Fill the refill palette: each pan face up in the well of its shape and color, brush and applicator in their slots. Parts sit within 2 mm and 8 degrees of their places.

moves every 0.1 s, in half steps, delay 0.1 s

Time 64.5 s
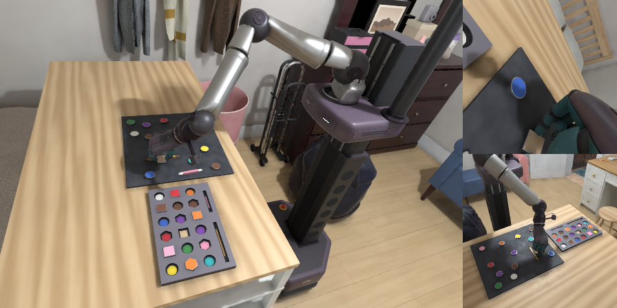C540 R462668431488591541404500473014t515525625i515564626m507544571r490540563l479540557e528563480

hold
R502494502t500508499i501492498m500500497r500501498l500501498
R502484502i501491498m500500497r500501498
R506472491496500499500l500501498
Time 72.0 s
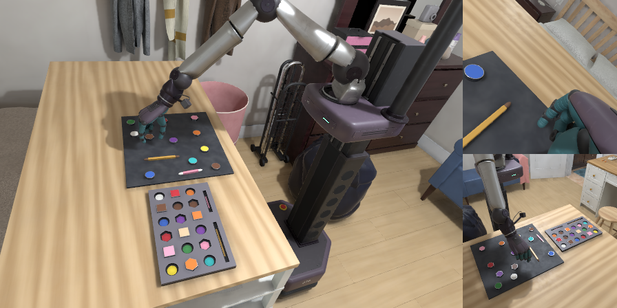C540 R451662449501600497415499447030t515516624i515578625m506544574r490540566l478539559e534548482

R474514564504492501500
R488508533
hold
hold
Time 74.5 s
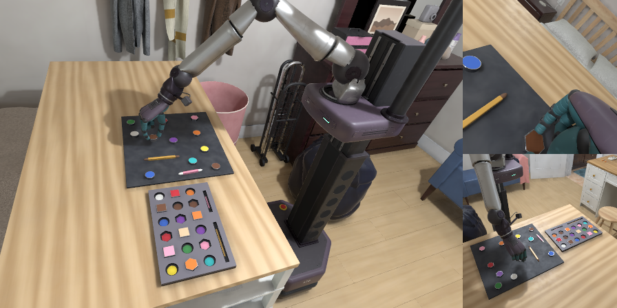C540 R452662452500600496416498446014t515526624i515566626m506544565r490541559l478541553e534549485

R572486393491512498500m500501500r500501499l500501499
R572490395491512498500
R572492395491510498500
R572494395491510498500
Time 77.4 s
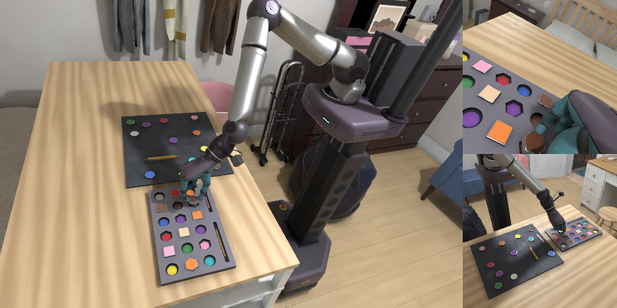C540 R494665388502598479405495470015t515526624i515566626m506545565r490542558l478542552e531552469

R503506505
R502502508
R504500507
hold
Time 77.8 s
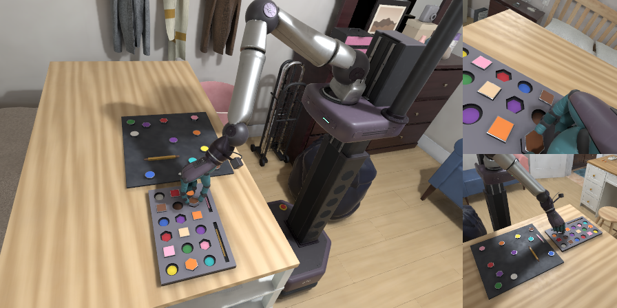C540 R494667388501598479405495471015t515526624i515566626m506545565r490542558l478542552e531554469

hold
hold
Rt500504499i501496499
R500498502502500500500t500499500i500499500
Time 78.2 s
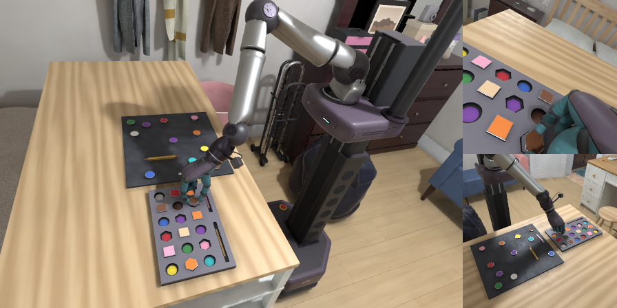C540 R494667389501598479405495471015t515526624i515567626m506545565r490542558l478542552e531554470

Rt500498500i500502500
R500494502502500502500t500496500i500504500
R502486502t500490500i500511500m500500502r500500502l500500501
R499478506t500492500i500509500m500499505r500499504l500498504
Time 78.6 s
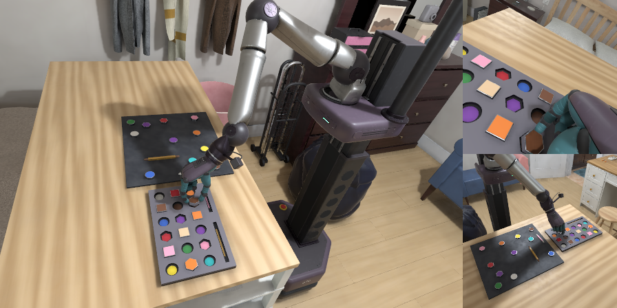C540 R494667389501598480405495471019t515524625i515569626m506545565r490542558l478542552e531553469

R486474529502506500500t500496500m500500506l500499503
R469474557504512499500i500501500m500500505r500500504l501499504e512468520
R450476586506518499500m500499504r500501503l501499504e515466532
R440480604508518498500m500499503r500500502e514468538
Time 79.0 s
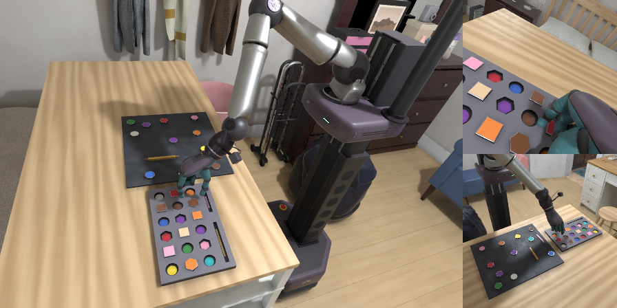C540 R492663393501598481404495473030t515516625i515578626m506544571r490541562l478540556e533549470

R433484614508518498500r500500502e514472540
R432486616506518499500l500500501
R430490618506520499500r500499501
R430492618506520499500r500499501
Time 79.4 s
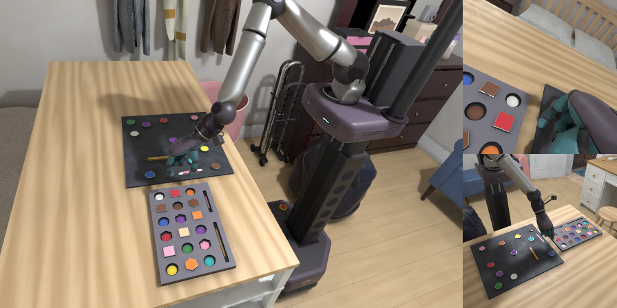C540 R481661411500599485401497484029t515517625i515578626m506543574r490541565l479539559e535544477

R430494618506518499500e508488521
R432496618508518498500e506492517
R430496618508520498500e502498512
R430498618508520498500
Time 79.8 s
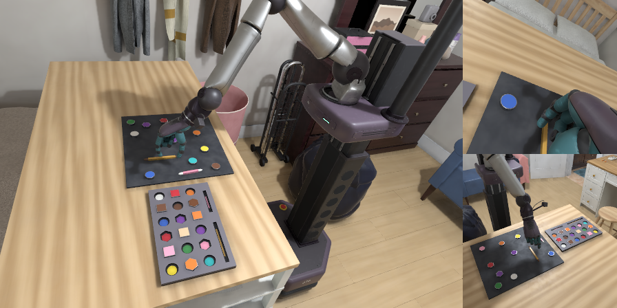C540 R468660431499599489400499495029t515517625i515578626m506543574r490540566l479539559e537541481

R430500618506520499500
R432502616506518499500
R432504616506518499500
R432506618508518498500
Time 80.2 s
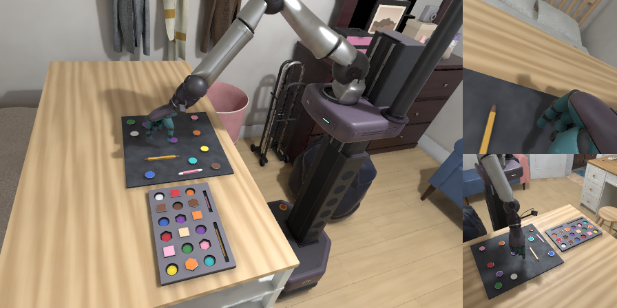C540 R456660452499600493400500507029t515517625i515578626m506543574r490540566l479539559e537542483

R432510618508520500500
R433514614508520500500
R446516595506518501500
R460516572506518499500
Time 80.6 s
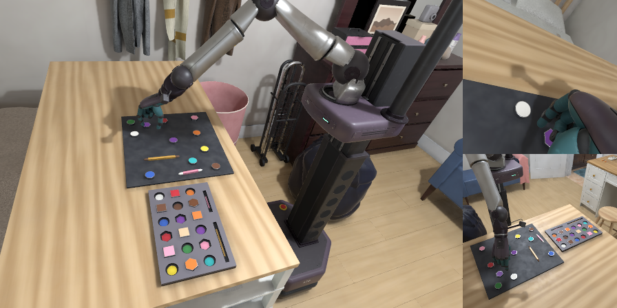C540 R445662470500600496401500517029t515517625i515578626m506543574r490540566l479539559e534551492

R477510539
hold
hold
hold
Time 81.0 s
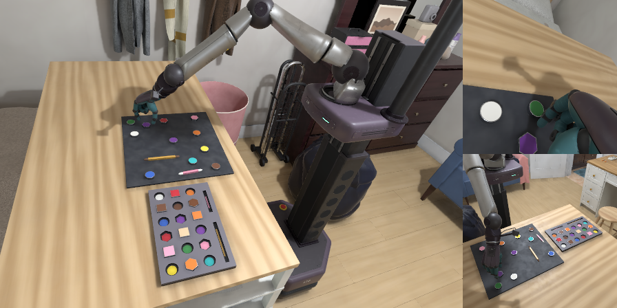C540 R438664481500600499403501526029t515517625i515578626m506543574r490540566l479539559e533557495

hold
hold
hold
R504498497
hold
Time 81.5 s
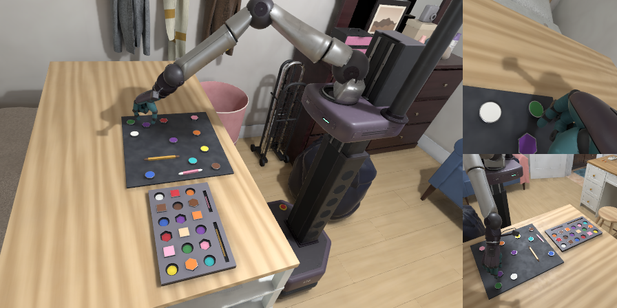C540 R438664481500600500403500526029t515517625i515578626m506543574r490540566l479539559e533557495

hold
hold
R502514502t500505500i500494500
R502526502
R502530500t500505500i500493500
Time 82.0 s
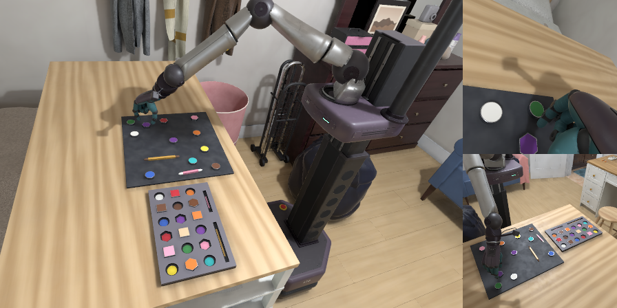C540 R438665481500600500403500526027t515518625i515576626m506543574r490540566l479539559e533557495

R502520500t500505500i500493500
Rt500504500i500493500
Rt500505500i500493500
Rt500502500
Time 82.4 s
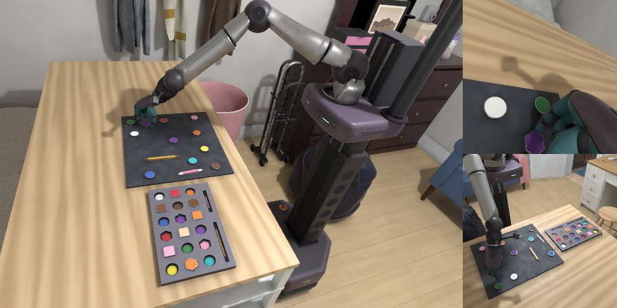C540 R438669481500600500403500526017t515524625i515568626m506543574r490540566l479539559e532560494

Rt500504499i500493498l500500499
Rt500506498i501492497m500500497r500500497l501500497
Rt500509498i501491498
Rm500500497r500500497l501500497
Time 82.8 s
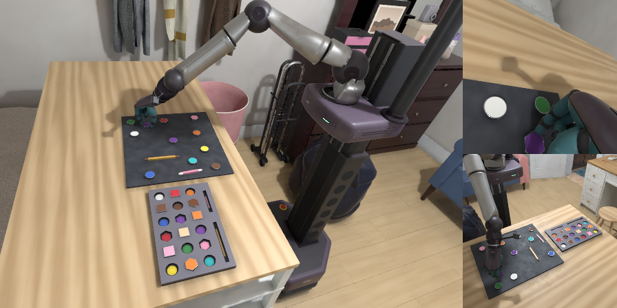C540 R438669481500600500403500526015t515524624i515565625m507544572r490540564l479539558e532560494

Rm500500497r500500497
R502490500i501491498m500500497r500500497l500500498
R502478500t501510498m500500497l500501498
R509466486500502502500m500500497r500501498
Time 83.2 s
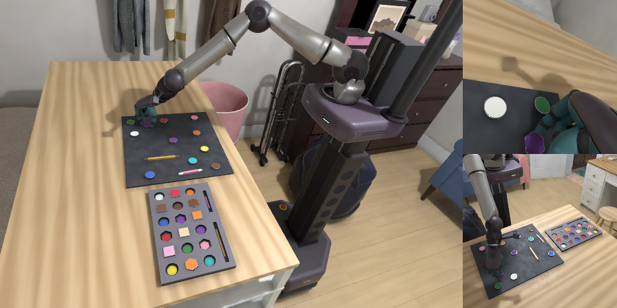C540 R438669481500600500403500526015t515524624i515565626m507544569r490540561l479539555e532560494

R522464459498506502500m500500497l500501498
R536468427496510503500m500501498r499501498
R547472399495514503500m500501498l500501499
R554476385495516505500
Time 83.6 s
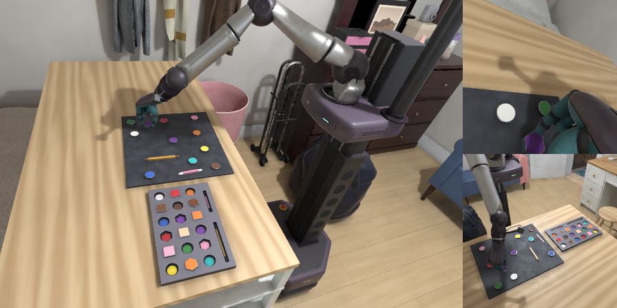C540 R442663473499600498404499530015t515524624i515565626m507544565r490541558l479541553e533553490

R557480378497514505500
R559484378497514505500e512466408
R559488378495514503500r500501499
R559492378495514503500
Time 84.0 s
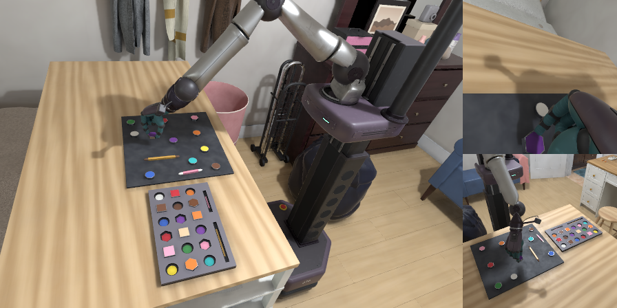C540 R450660455496600496407498537016t515524624i515565626m507545564r490541558l478541552e535545475

R559494378495514503500
R558494376495514505500
R558496376495514505500
R558498376497514505500
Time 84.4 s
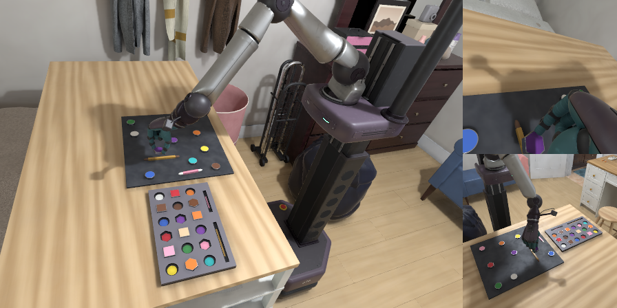C540 R459659433493600493411497545016t515524624i515565626m507545564r490542557l478541552e537542462

R559500378496516503500
R559502378495514503500
R557502378495514503500
R557504378495514505500
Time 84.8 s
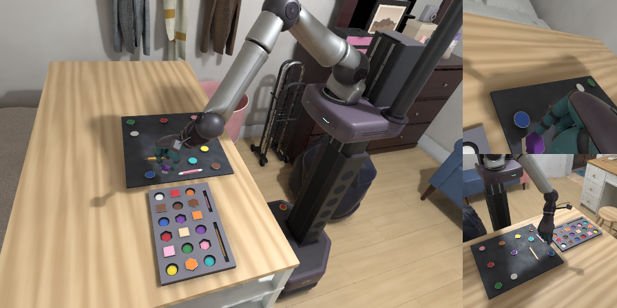C540 R470659409489599491416496553016t515524624i515565626m507545564r490542557l478541552e539544449

R559506378495514505500
R559508378495514505500
R559512378495514503500
R551514392495514503500
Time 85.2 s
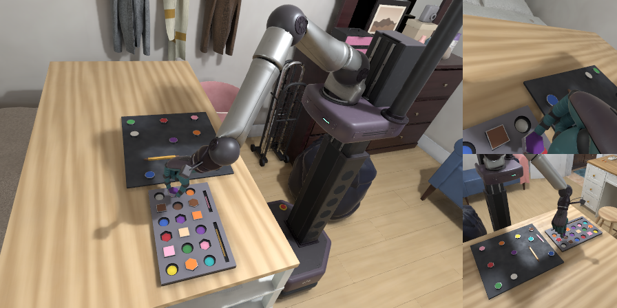C540 R480660387486598489421495561016t515524624i515565626m507545564r490542557l478541552e542549436

R542516416495514505500
R528512445495512505500
R515506474
hold
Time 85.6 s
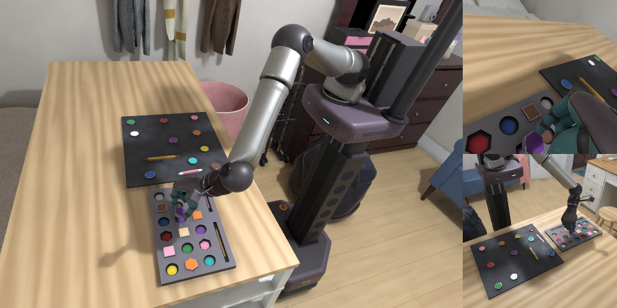C540 R486663373482598488426495567016t515524624i515565626m507545564r490542557l478541552e546557425

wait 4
R501498504
hold
hold
R499506504500502500500
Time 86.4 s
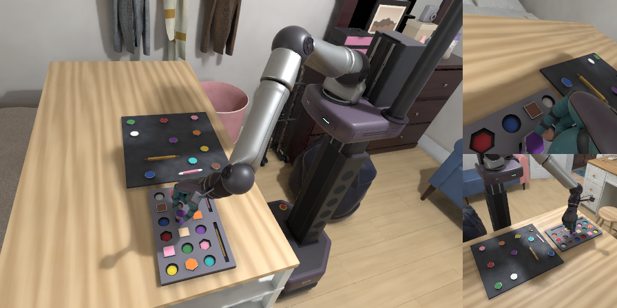C540 R487663372482598488426495567016t515524624i515565626m507545564r490542557l478541552e546558424

R497516507500504500500
R499520506
R501520504
R503512504
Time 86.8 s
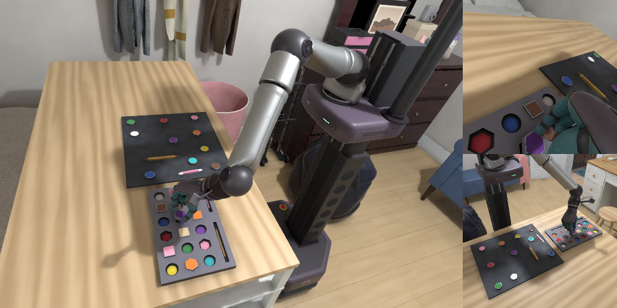C540 R486666373482598488427495569016t515524624i515565626m507545564r490542557l478541552e546560423

R505506505
R507500505
R507498505
hold
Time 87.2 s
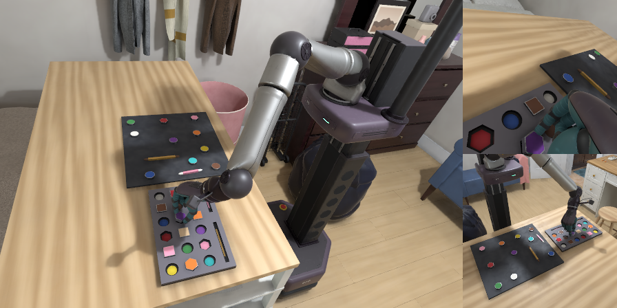C540 R487667373482598488427495569016t515524624i515565626m507545564r490542557l478541552e546561423

hold
hold
Rt500507499i501493498
R502498502502500498500t500502500i500498500
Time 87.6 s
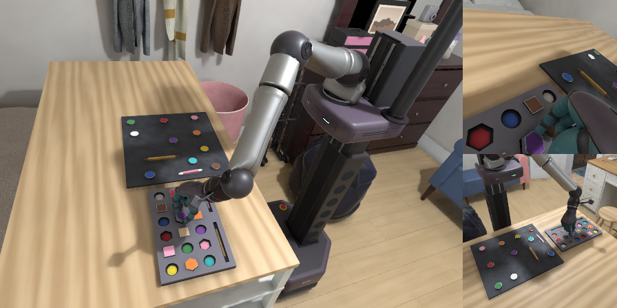C540 R487667373482598488427495569016t515524624i515565626m507545564r490542557l478541552e546560423

Rt500499500i500501500
R500496502502500498500t500497500i500503500
R501488504t500495500i500505500
R500478508t500489500i500514499m500501503r500499504l500498502e504484501
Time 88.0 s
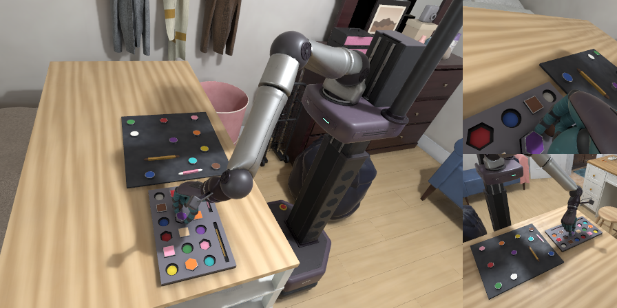C540 R487667373483598489427495569018t515522625i515567626m507545564r490542557l478541552e546561423

R493472534502496498500t500494500i500510499m500501504l500498503
R483472565504494497500t500498500m499499508l500499502
R471476600504492497500t500502500r500500502l500500502
R466480621503490495500i500499500m500499504r500500502
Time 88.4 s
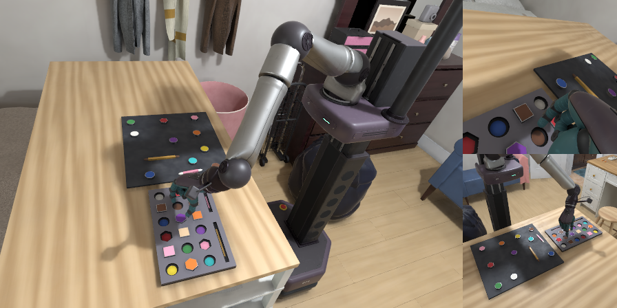C540 R485663380484598490426495567031t515515625i515578625m506544571r490541561l478540555e545556426

R464484634503490495500m500500502r500500502l501500502
R465486638505490495500r500500502
R465490638505490495500r500500502l501500502
R463492638505490495500r500500502l500500502
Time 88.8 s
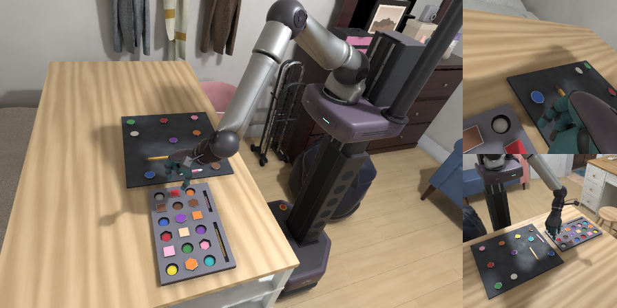C540 R479661402488599491422496562029t515516625i515577625m506544574r490541564l479539557e542546439

R463494638503490495500
R463494638503490495500r500499501l500500501
R463496638503490495500
R463496638503490495500
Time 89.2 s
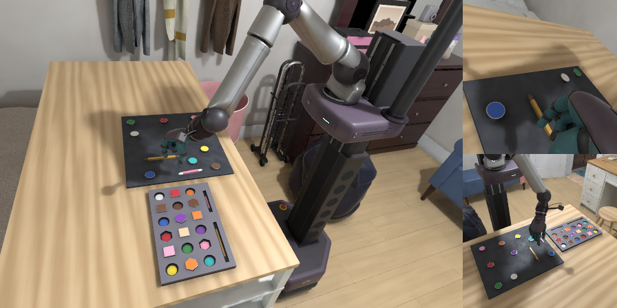C540 R473660423491599493418496558029t515516625i515577625m506544574r490541566l478539559e540541453

R463500638505490495500
R463500638505488497500
R465502636504488497500
R463502636504490497500
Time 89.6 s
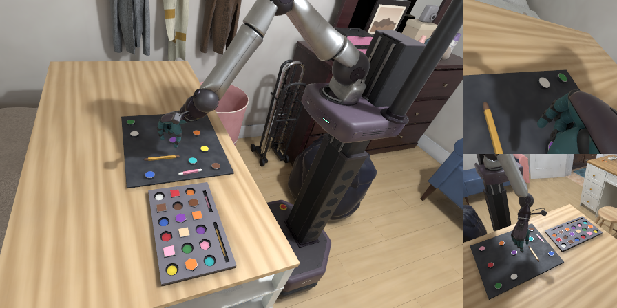C540 R466660449494600495414497551029t515516625i515577625m506544574r490540566l478539559e539538466

R463504636503490495500
R463508638505490495500
R465510636505490495500
R466512632504490497500
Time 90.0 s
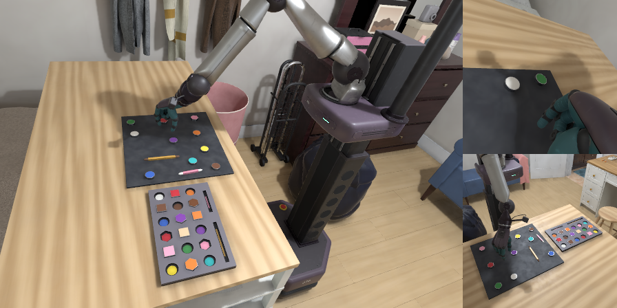C540 R459661473497600497411499546029t515516625i515577625m506544574r490540566l478539559e538539478

R471514610504490497500
R478514584504490497500
R487508548
hold
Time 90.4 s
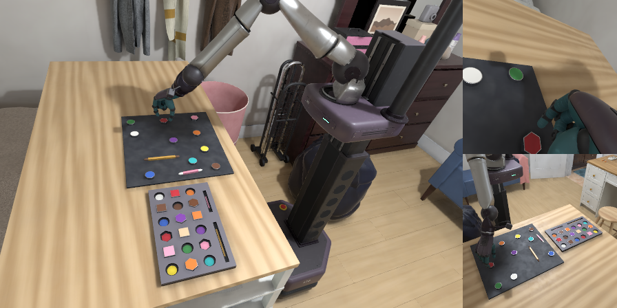C540 R454664490500600499409500541029t515516625i515577625m506544574r490540566l478539559e537543489

hold
hold
hold
hold
hold
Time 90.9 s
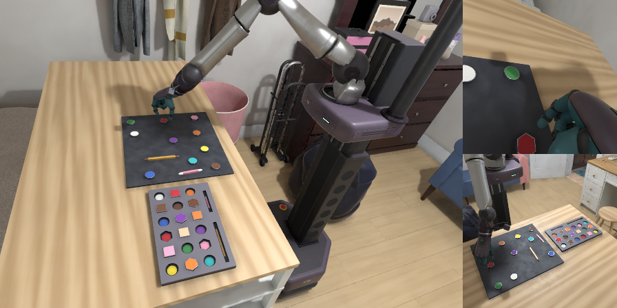C540 R454664492500600500408500540029t515516625i515577625m506544574r490540566l478539559e537544491

R504498497
hold
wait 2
R502516500t500505500i500495500
R502530498
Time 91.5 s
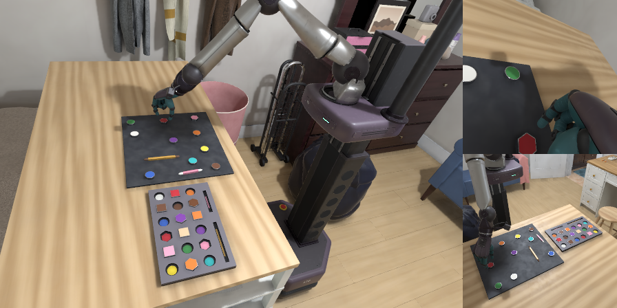C540 R454664492500600500408500540029t515516625i515577625m506544574r490540566l478539559e537544491

R504532497t500505500i500495500
R502520498t500505500i500495500
Rt500505500i500495500
R502502502500498500500t500505500i500495500
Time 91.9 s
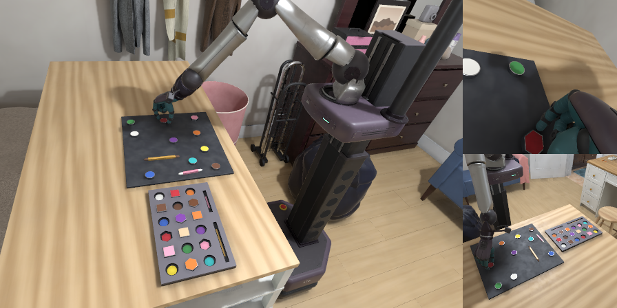C540 R454669492500600500408500540020t515522625i515571625m506544574r490540566l478539559e535547490

Rt500505500i500495500
Rt500501500i500499500
Rt500505499i500495499m500500499r500500499
Rt501507498i501494498m500500497r500500497l501500497
Rt501508498i501492498
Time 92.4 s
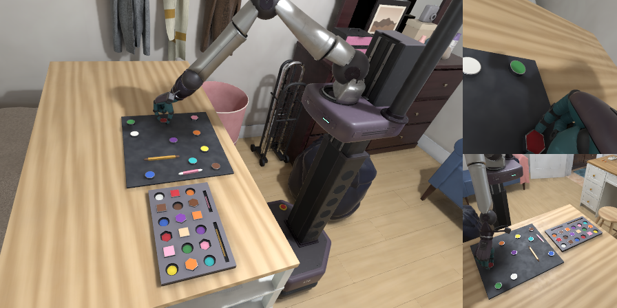C540 R454669492500600500408500539015t515526625i515568626m506544573r490540565l478539559e535548490

Rt500507498m500500497r500500497
R504490499t500508498i501492498m500500497r500500497l500500498
R504476499m500500497l500500498
R505466485500502502500m500500497r500500497l500501498
